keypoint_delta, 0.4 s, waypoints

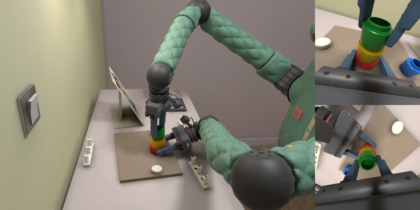R 12 493 864, 0 100 0, -48 0 -88, 48. L 15 570 864, -92 37 -13, -14 0 99, 61. Camera 597, 1 41 91, 100 -2 0

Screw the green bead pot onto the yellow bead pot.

R500502500530499451470499549 L500501500500500494499501506
